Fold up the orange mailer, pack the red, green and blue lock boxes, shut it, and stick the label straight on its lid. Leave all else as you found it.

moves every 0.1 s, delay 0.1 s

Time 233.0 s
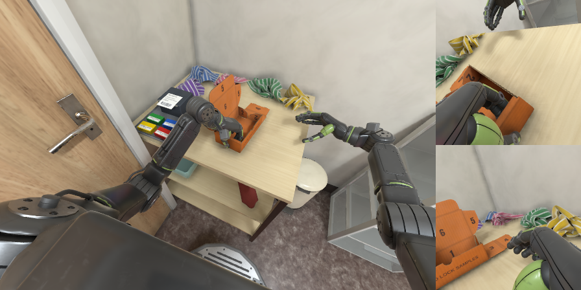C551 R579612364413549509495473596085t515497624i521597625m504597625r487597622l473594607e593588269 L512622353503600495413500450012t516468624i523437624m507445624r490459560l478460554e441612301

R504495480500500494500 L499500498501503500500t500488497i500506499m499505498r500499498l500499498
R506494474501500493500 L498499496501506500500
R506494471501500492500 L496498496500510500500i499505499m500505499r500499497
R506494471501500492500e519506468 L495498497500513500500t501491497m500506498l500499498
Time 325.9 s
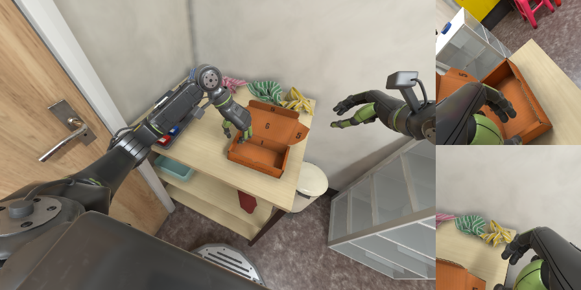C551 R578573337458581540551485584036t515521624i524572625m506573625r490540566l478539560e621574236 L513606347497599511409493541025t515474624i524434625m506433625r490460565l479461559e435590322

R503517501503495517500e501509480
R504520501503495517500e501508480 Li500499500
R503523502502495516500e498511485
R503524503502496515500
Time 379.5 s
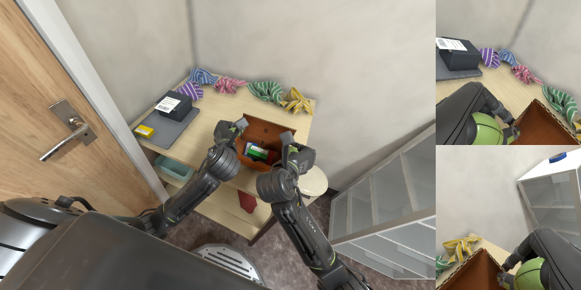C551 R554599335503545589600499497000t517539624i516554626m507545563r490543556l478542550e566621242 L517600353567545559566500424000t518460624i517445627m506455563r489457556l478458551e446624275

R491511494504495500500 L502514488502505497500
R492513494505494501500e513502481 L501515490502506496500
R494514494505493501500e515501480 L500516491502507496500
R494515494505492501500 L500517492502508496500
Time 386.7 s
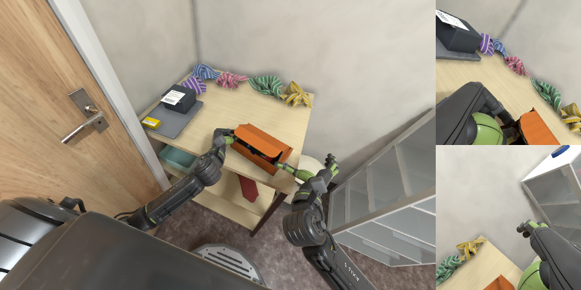C551 R560601323487527595599500514096t515464606i521630607m504630608r488630605l469625583e586617220 L517613360581528551553499415000t516462625i517449625m506455563r489457556l478458551e430623274

hold
hold
R500496501497496499500t500504504i500495504m500495504r500495504l501496505 L500499500
R501492501494492499500t500502502i500499501m500499501
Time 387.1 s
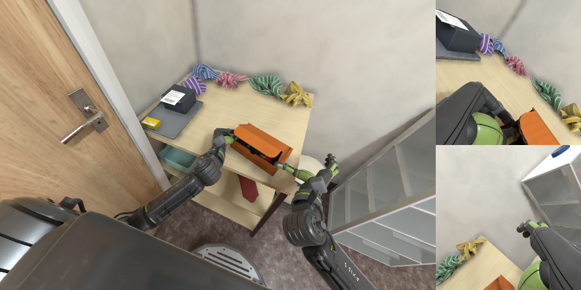C551 R560601324485529594599500516096t515464607i521629608m504629609r488629606l469624584e587617220 L517613360581528551553499415000t516462625i517449625m506455563r489457556l478458551e430623274

R501489502491488498500t500505504i500497501m500499500l501497504
R500489503490486497500t500502502i499500500m501500500r500499501 L500500500
R500490504489485497500t500503502i500498502m500498502
R500491504489485498500t500506503i500496503m500496502e528477512
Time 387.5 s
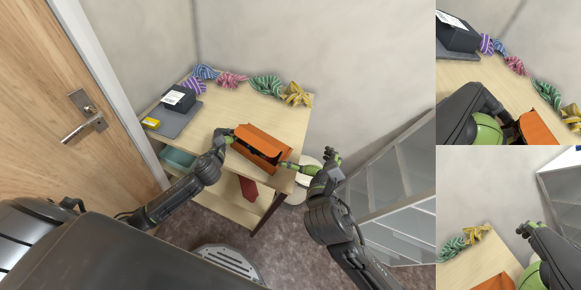C551 R560597324468543585594500535096t515468610i521626610m504627611r488626609l470621588e597610223 L517613360581528551553499415000t516462625i517449625m506455563r489457556l478458551e430623274

R499492505489486498500t501500500i500501500m499500500e526476514
R498493505489486497500t500503502i500499500m500499500
R497494506488485497500t500497499i500500501m500500501
R496495508488485498500t500500501i500498501m500500501
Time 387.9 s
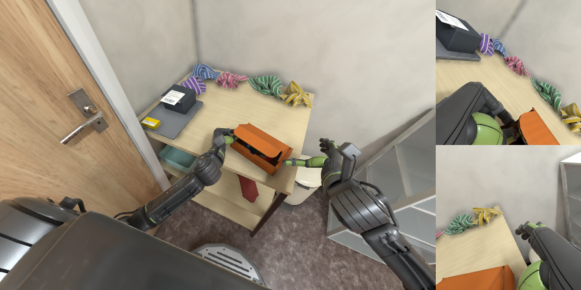C551 R559595326453558567584504554096t515471612i521625611m504625612r488626609l470621588e607600229 L517613360581528551553499415000t516462625i517449625m506455563r489457556l478458551e430623274

R495496509489485498500t500505503i500496502m500498501
R494496508489485497500t500498499i500501500m500500501
R494496509489486497500i500502499
R493497510489485498500i500502499
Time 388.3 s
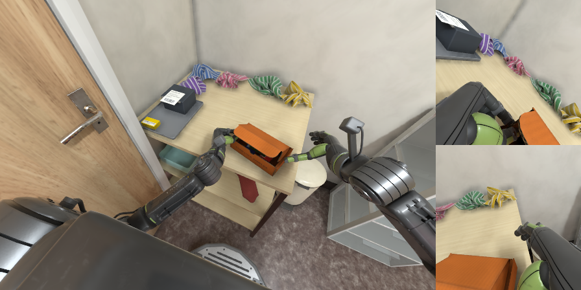C551 R556594329443569545570512570096t515470612i521624612m504625613r488626609l470621588e611592238 L517613360581528551553500415000t516462625i517449625m506455563r489457556l478458551e430623274

R492498511489485498500
R492499511489486497500m500499500r500499501l500499501
R491499512489487496500t500501501i500499501 Lt498480492
R490499513488489495500
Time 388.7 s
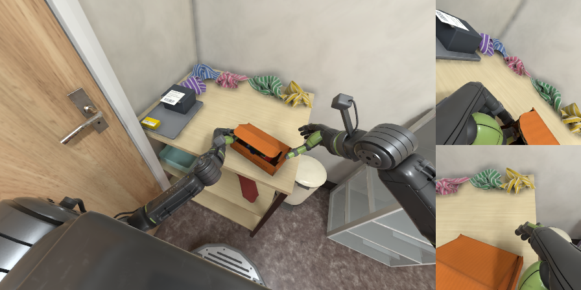C551 R553594334439577519554523581096t515469611i521625611m504625613r488625610l470620589e610586249 L517613360581528551553499415000t516462625i517449625m506455563r489457556l478458551e430623274

R484500517487494492500
R479501522487498489500t500501501r500499501l501499501
R476505525487499488500t500503502i500498501m500499501
R476509525487498489500t500501500i500499501
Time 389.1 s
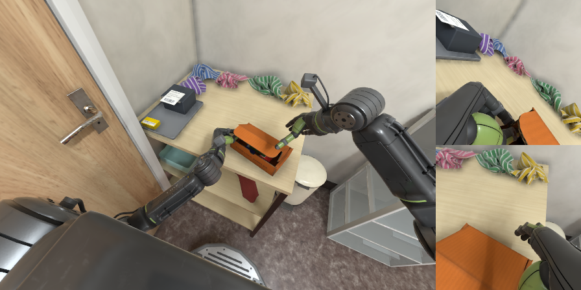C551 R545596342450587498553532579096t515471613i521623612m504624613r488624610l471619590e600579269 L517613360581528551553499415000t516462625i517449625m506455563r489457556l478458551e430623274

R482515519489498493500t500503502i500498502
R490520511492499497500t501500500i500499501m500499501
R496517504496500500500t500502501r500499500
R498512500t500499499m500498501r500499501l500499501e500502499
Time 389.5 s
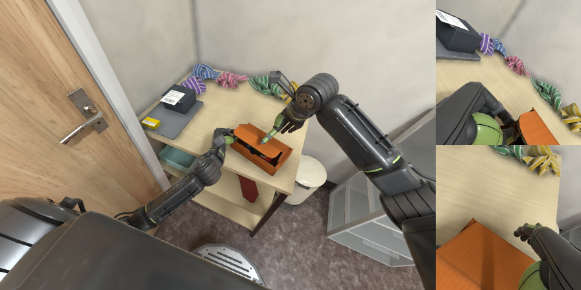C551 R540603347456589486553539575096t516472614i521622614m504623614r488623611l471619590e592578277 L517613359581528551553499415000t516462625i517449625m506455563r489457556l478458551e430623274

R500510497501500500500t500502501i500498501e503503496
R500509497502500499500t500501500i500499501m500498501r500499501
R499508498i500498501m500499500
R499507498500500500500t500506503i500496502m500497501r500498502l500498502
